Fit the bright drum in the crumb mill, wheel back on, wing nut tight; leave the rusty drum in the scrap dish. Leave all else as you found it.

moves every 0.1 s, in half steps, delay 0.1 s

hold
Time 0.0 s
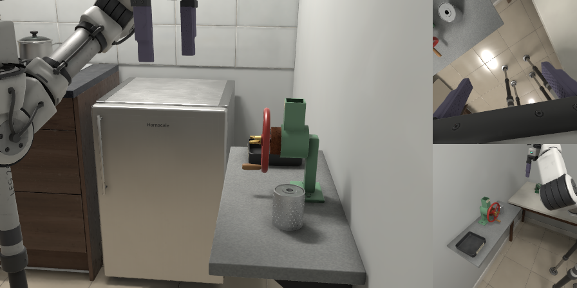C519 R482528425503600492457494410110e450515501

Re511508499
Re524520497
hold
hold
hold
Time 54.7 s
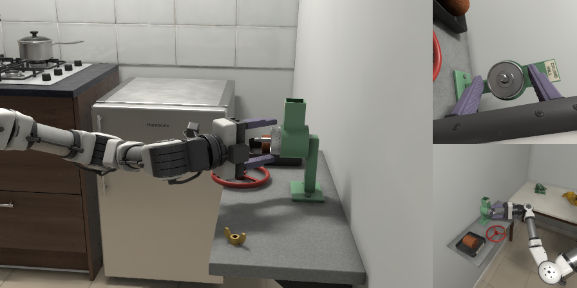C519 R529577479586500551500400500070e431602521

R464498507506514516500
R477498507507520523500
R484498506510522527500
R487500505512522527500
R487500505512524527500
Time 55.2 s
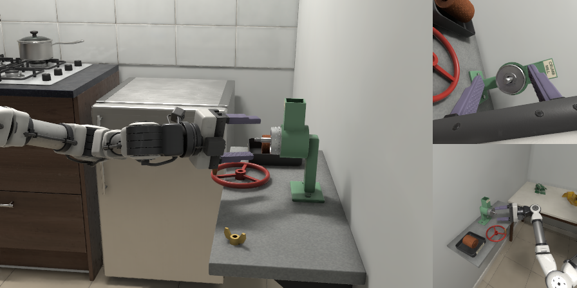C519 R520577480591510541514401494070e422598531

R487500505510524527500
R487498505510524527500
R487500505511524529500
R484500506511524529500
R484500506510524527500
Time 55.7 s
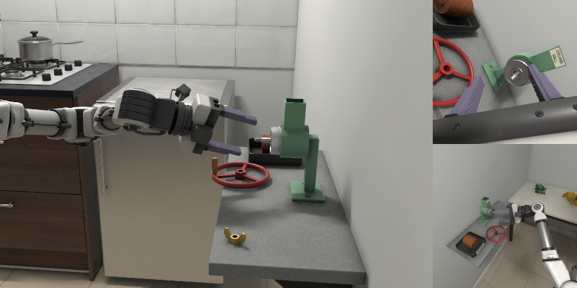C519 R516577482592533521537410476070e414588539

R486502507510524527500
R486504507512522527460
R488504508511522529460
R489504506511524529460
R489506506510524527500
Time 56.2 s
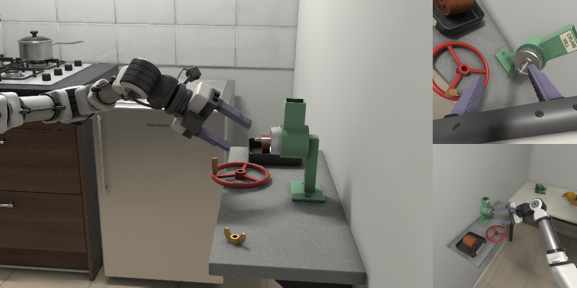C519 R513577483585552507550424459070e409576545

R490508507510524527474
R492510507511524529500
R492510507511524529500
R492512507512524527500e510466498
R492512507512524527500e512466497
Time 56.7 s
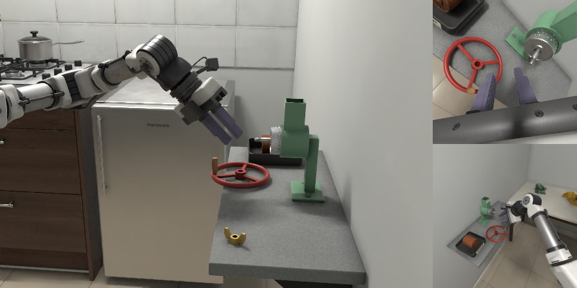C519 R510579485566575495556446438028e409566546

R495514506512522527500
R497516507510522527500
R496516509510524527500
R496514509512524527500
R496514509511522529500
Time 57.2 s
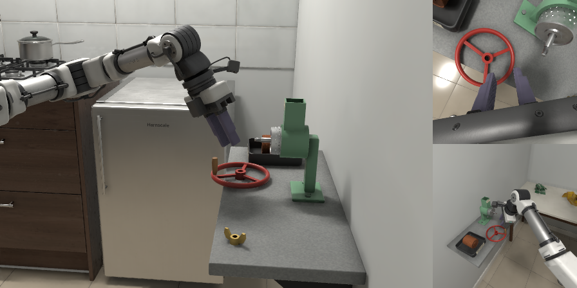C519 R508583487546588491552465422028e414559544

R496514509511522529500
R498514510512524527500
R497514512512524527500
R495512511512522527500e533474476
R496510509511522525500
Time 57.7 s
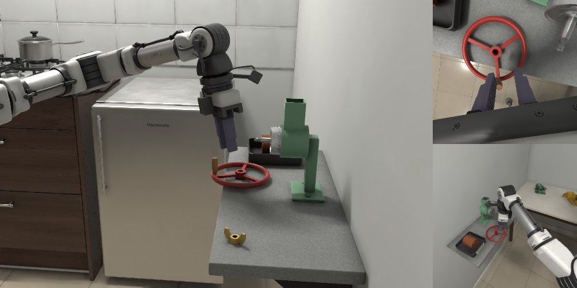C519 R507587489519598494540487409028e424554538

R497508507509518519500e524480480
R499506506505510513500e512480488
R500502504504504506500
R499500502502502501500
hold
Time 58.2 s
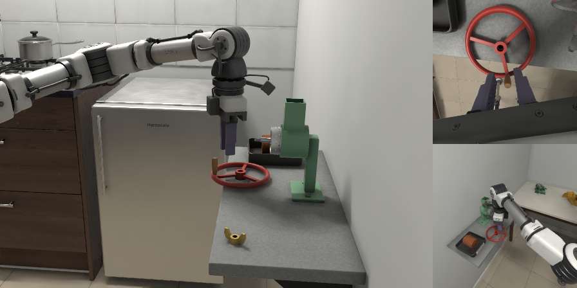C519 R507589492500600500526500403028e429549534

R500500500
R501502498
R500514500
R500528500
R499544502
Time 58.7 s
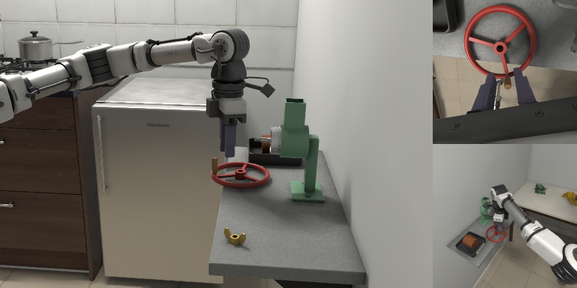C519 R507591492500600500526500403028e429550534

R499554502
R499552502e495524506
R500542500e496516505
R500528500e497510503
R500516500
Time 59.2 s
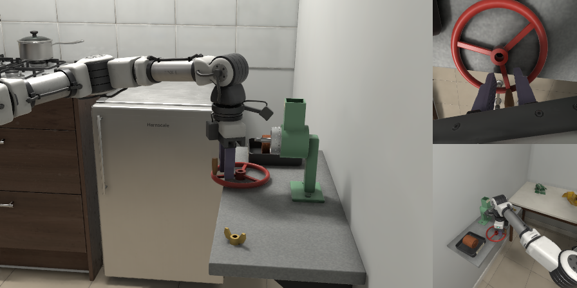C519 R506602492500600500526500403028e428556535

hold
hold
R500500500500502500472
hold
hold
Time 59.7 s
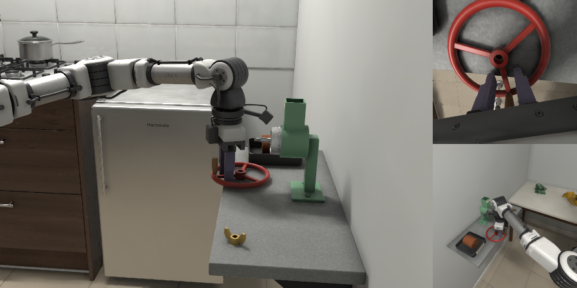C519 R506605492500600500525500403028e428557535

hold
hold
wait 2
R500492500
R500480500
R500462500500500496500
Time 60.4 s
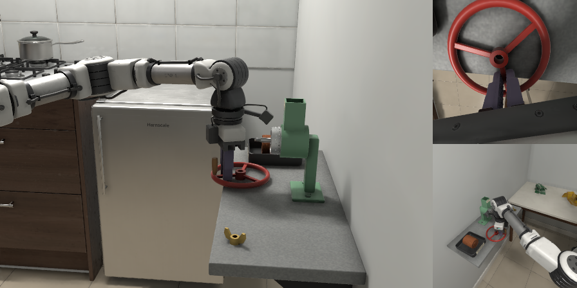C519 R506604492500600500525500403007e428557535

R498452499502500492500
R496460500501502483500
R496476500501504474500e462494525
R495490502503506469500e454504529
R494496499502506466500e446512532
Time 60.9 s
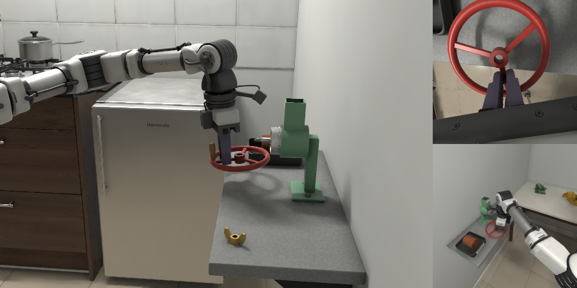C519 R506595492512599501523498403007e423553538

R494496499501506463500
R494494499503506464500
R494494499503508464500
R495494497503508464500
R497494497503506464500
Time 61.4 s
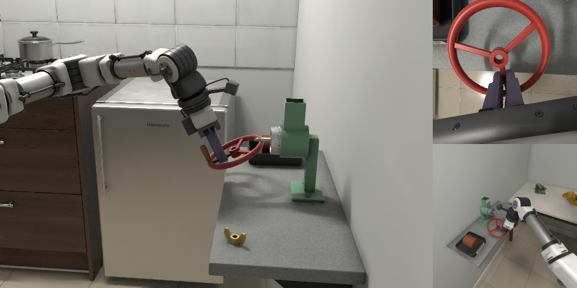C519 R504594492545589502516494401007e409559546

R500494496501506463500
R503494493501506463500
R504492491503506464500
R508490488503506464500
R511488485503506464500
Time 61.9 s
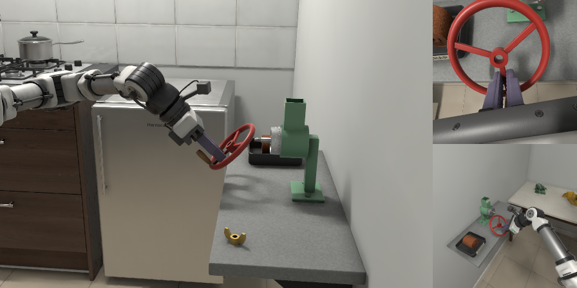C519 R504592490572569501508493401007e397569550

R514488484503508464500
R516490483503508464500
R519490482503506464500
R522486481501506463500
R523486478501506463500
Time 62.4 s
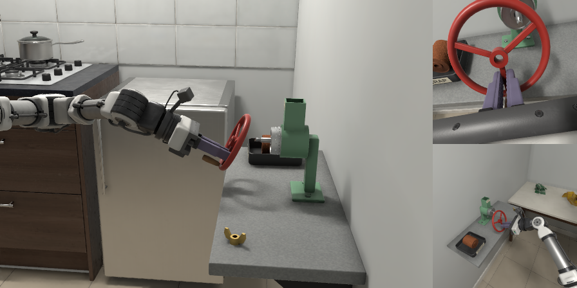C519 R509589486591541497500495400007e391585548

R526486477504506462500
R526486477504506462500
R523486478502506466500
R516490483503504475500
R511494490501502483500
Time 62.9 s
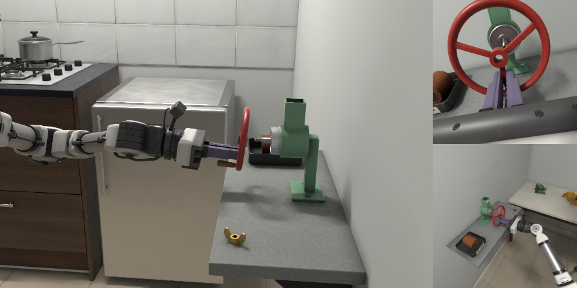C519 R515585480599508493493498400007e390606540

R504496495500502491500
hold
R500500500
hold
hold
R504500500
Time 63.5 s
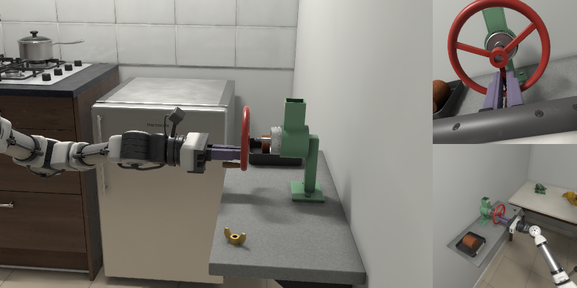C519 R517585479600500491491500400007e390611537

R510502498
R514500498
R514500498
R514500498
R516500499501500498500
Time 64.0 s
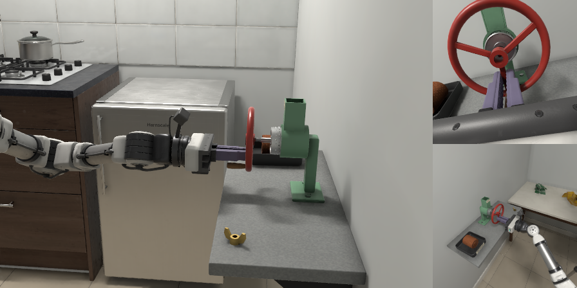C519 R520585478600500491491500400007e393611536

R521498498
R523498497
R523498497
R522500499
R518500499
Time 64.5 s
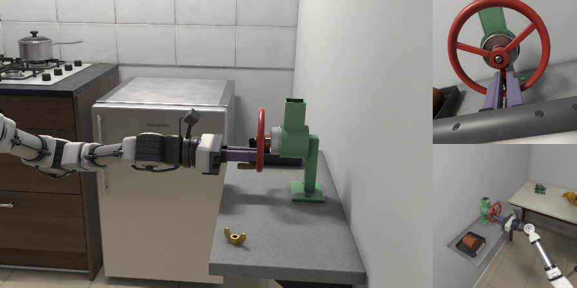C519 R525585478600500491491500400007e398610535

R512500499
hold
R504500500
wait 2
R503500499
R500500500499500502519
hold
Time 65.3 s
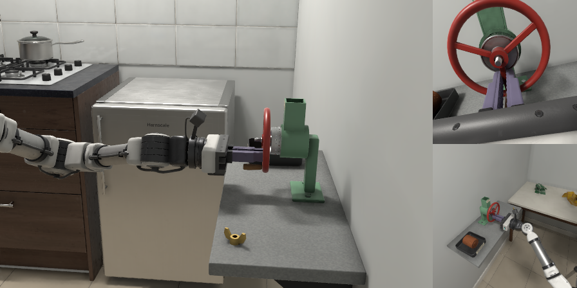C519 R528585478600499491491500400007e400610535

hold
hold
hold
hold
R498500499
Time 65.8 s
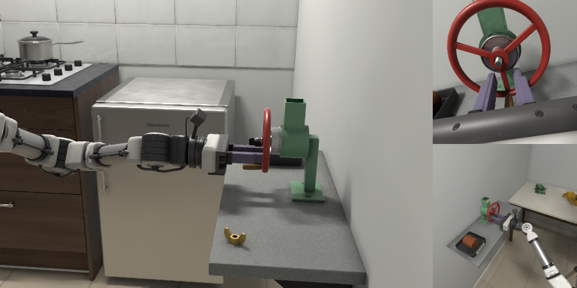C519 R528585478600500491491500400026e400610535

R488500501
R475500502
R456498500503500503500
R445496495503500508500e465484519
R457494483503502517500e493458525
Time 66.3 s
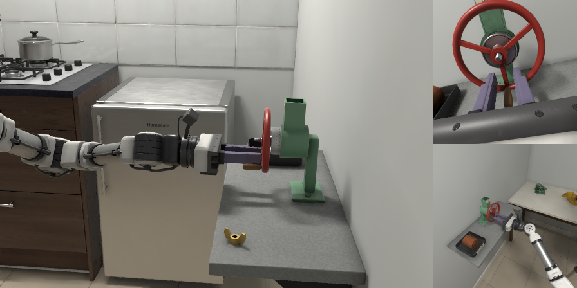C519 R524585478600501491491500400026e395609537

R478494470505504527500e529426533
R493494462507506532500
R498494457508506535500
R498496457508504535500
R498498457508504535510
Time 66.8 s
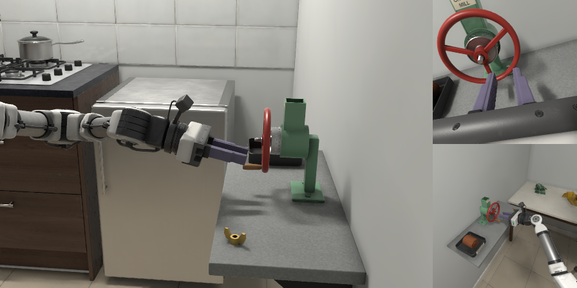C519 R516583469596526488487503401026e403590544

R498500457507504536500
R496502456507506536500
R496506456507506536500
R494510455508504535500
R494510455508504535500
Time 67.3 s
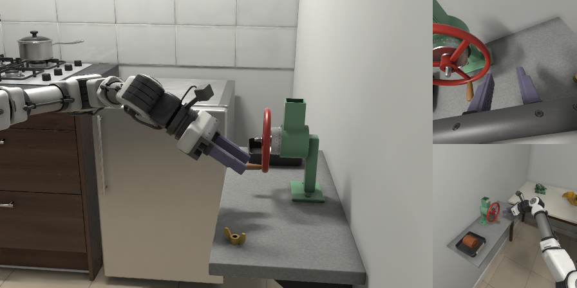C519 R515584457581557487481505402036e420567540

R493512457507506536500
R493514457507506536500
R493514457508504535500
R493514457508504535500
R492514459508506535500
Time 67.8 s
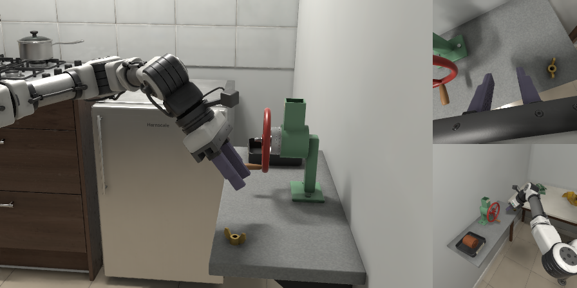C519 R513587445557581490475505403036e436555529

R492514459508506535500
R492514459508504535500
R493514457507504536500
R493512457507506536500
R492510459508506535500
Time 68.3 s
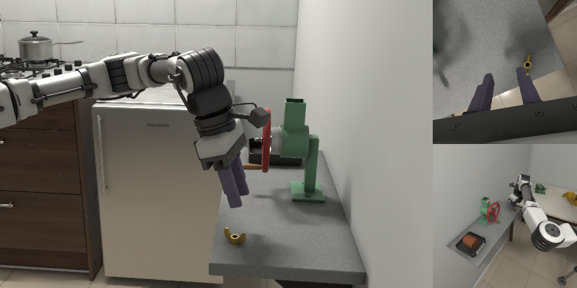C519 R511591435530595494469504405036e449551513

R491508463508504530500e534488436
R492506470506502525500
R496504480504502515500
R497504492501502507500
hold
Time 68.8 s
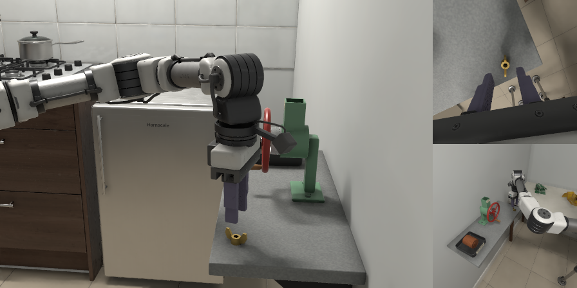C519 R509593425501600500464500407036e457550498

R500500500
hold
R506500501
R529504500
R554508498
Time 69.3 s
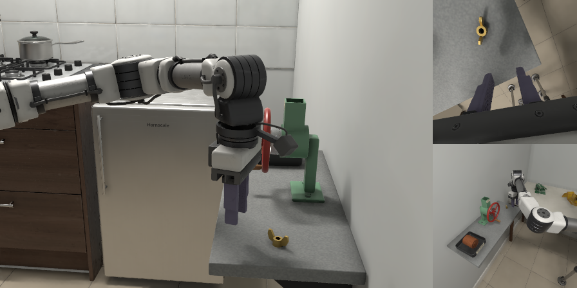C519 R509593425500600500464500407036e458550497

R572516496
R581522495e519504445
R556536497
R527546499501500498500
R509538500
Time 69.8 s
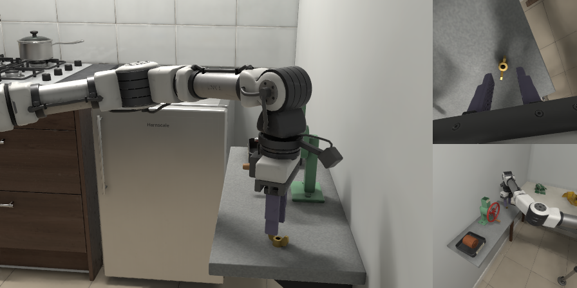C519 R526599424499600500464499407036e462552486

R503522499
R500510500
hold
hold
R500500500500500500464
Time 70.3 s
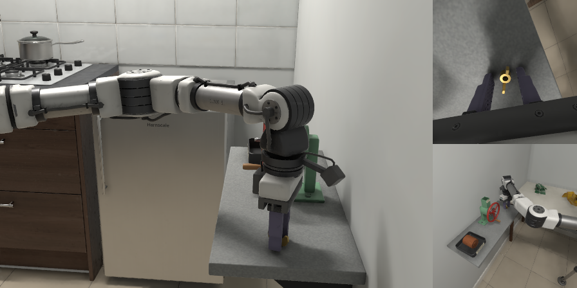C519 R527604424500600500464500407036e462556486

hold
hold
hold
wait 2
R500498500
R500490500
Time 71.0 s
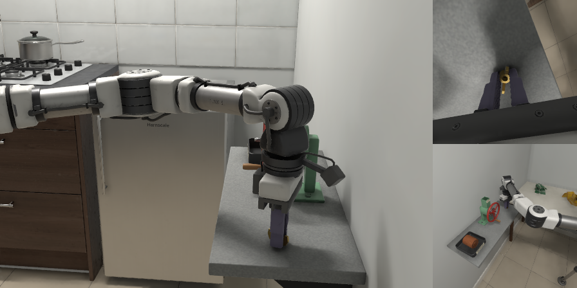C519 R527604424500600500464500407015e462556486

R499480502
R497470507500498496500
R493462515499498488500
R490466526495498478500e474478565
R485478537492496470500
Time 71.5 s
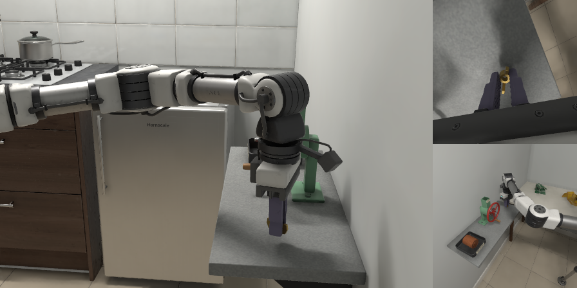C519 R527600425503600500465501406015e461553489

R480486544491496467500
R480486544491496467500
R480486544492494465500
R482486544492494465500
R484486545492496465500
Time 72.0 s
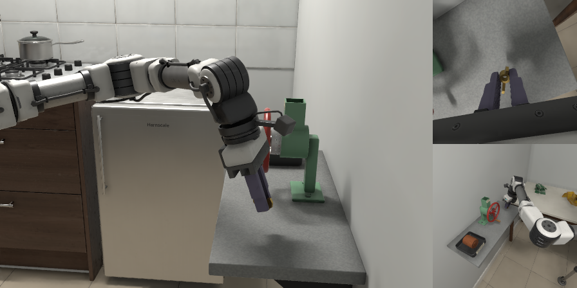C519 R522594435532595493469504405015e449552513

R484484545492496465500
R486484544491494463500
R488482545491494463500
R489484543492496465500
R491482544492496465500
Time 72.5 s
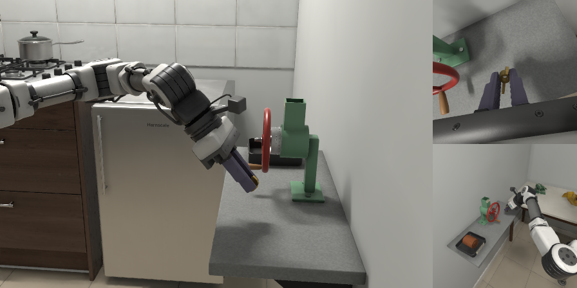C519 R517589449565575489477506403015e432558532

R493482545493494464500
R493482545493494464500
R495482544492496465500
R497482545492496465500
R497482545493494464500
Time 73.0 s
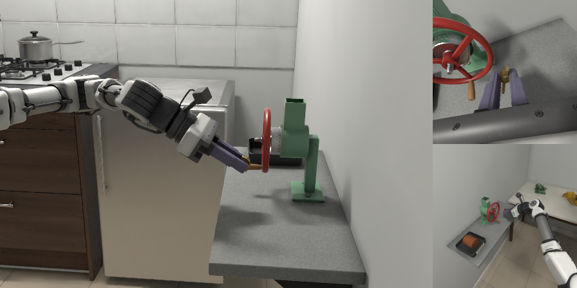C519 R515584461587548487483505402015e415571543

R498480543491494463500
R500480544491496463500
R500480544493496464500
R501482542493494466500
R504484535494496471500
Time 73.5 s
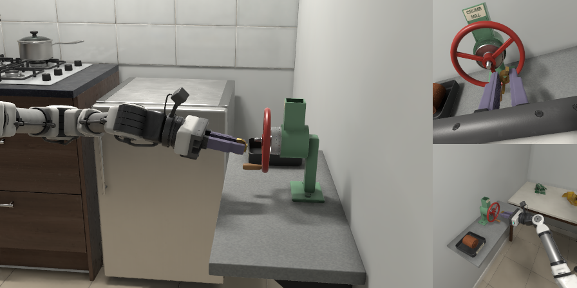C519 R515579474598515489489502401015e398592544

R511490520495498482500
R516496508
R513500500
hold
hold
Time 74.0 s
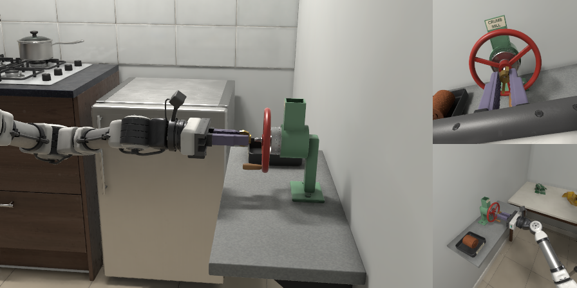C519 R517576478600500491491500400015e394602541

hold
R503502499
R506502501501500498500
R509502500
R509502500
R509500500
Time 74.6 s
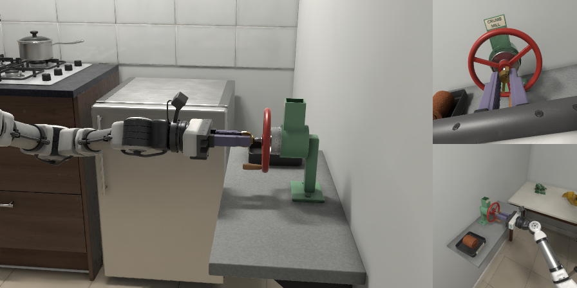C519 R519577478600500491491500400015e395603540

R510500498
R510500498
R509500500
R509500500
R507500499506500501500
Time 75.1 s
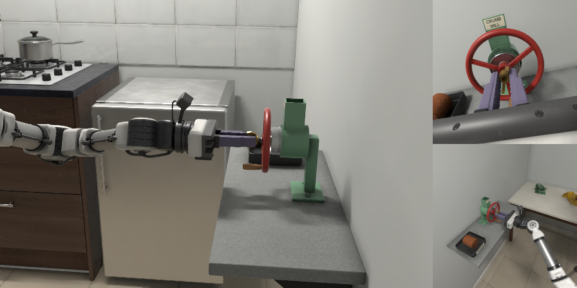C519 R521577478600500491491500400015e397603540

R508502502544500496500
R508502502583500492500
R508502502601500491500
R508502502598500492500e517386525
R507502503562500495500
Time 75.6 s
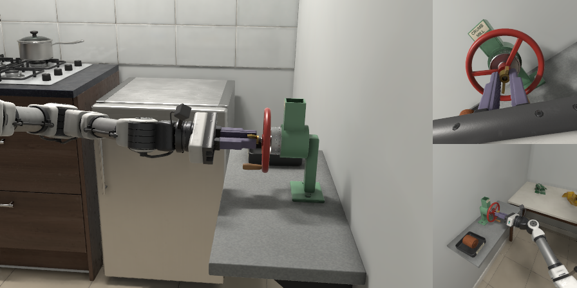C519 R521577478600500491492549413015e399585546

hold
R508502502504498500500
hold
hold
R507502503500500500529
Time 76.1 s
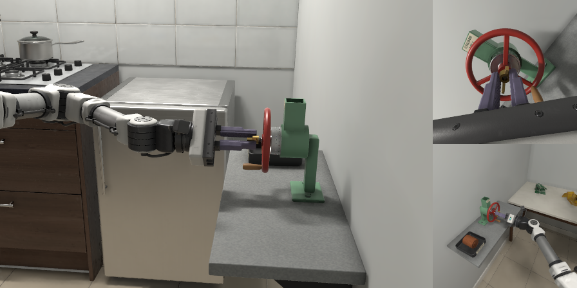C519 R521576478600500491494571429015e400577548

hold
hold
hold
hold
hold
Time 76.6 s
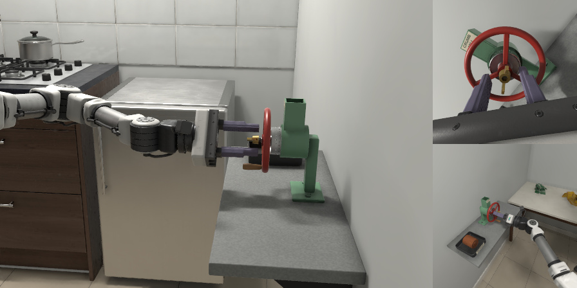C519 R522577478600500491494571429044e400577548

R497498501
R491494505
R486492511
R492506527497500501500
R501518540493500501500
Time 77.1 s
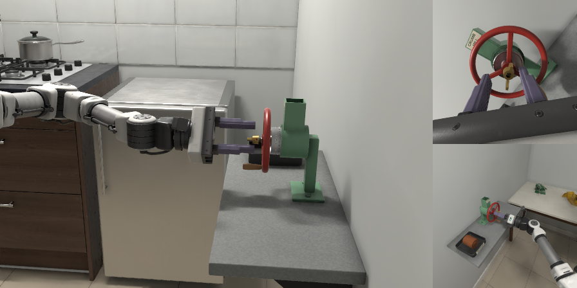C519 R520576479600500491494571429044e398576548

R505500546491500500500
R503470541491500500500
R501454516493500501500
R500452491491500500500
R498460466491500500500
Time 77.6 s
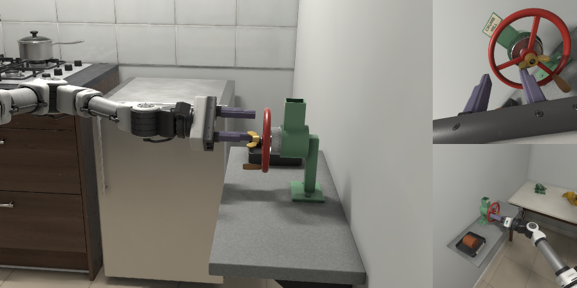C519 R521571488600500491493565424044e392573550

R495474454491500500500
R495504449491500500500
R497534459491500500500e526548488
R499550482491500500500e504562491
R501554512490500502500e483558494
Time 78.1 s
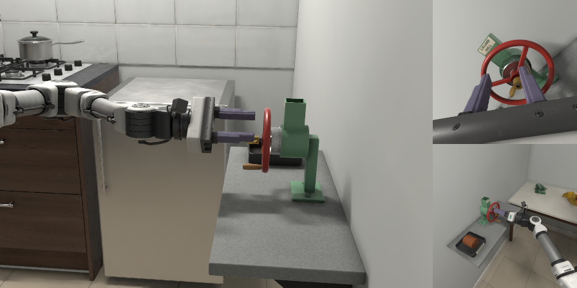C519 R520571478600500491493558419044e399574548

R505544537492500503500e467542500
R506530549493500501500e463524503
R505498551491500500500e468498507
R502470543491500500500e478474510
R502452519493500501500e496462509
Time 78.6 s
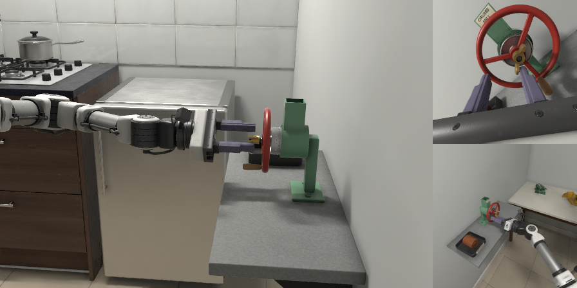C519 R521577488600500491492551414045e392584548

R500450491493500501500
R496460465491500500500
R496478452491500500500
R497508450491500500500
R498536462491500500500
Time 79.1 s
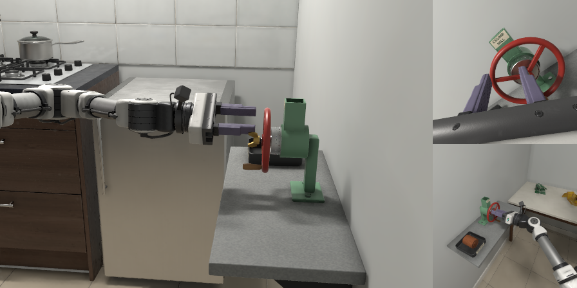C519 R521568482600500491492544411044e396577549

R499552482490500502500
R500554509490500502500
R504544535491500500500
R505526551493500501500
R505494551493500501500
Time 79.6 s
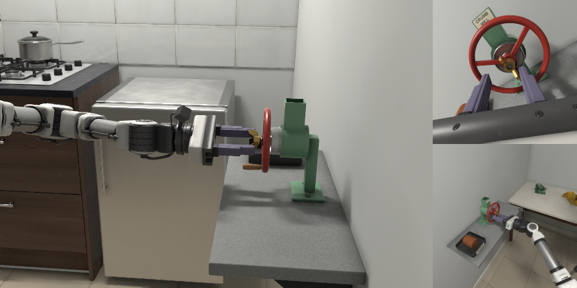C519 R521580483600500491492536407044e395589546

R503468541491500500500
R502452519490500502500
R501450494493500501500e512466508
R498462466491500500500e528488497
R497480450491500500500e535508490
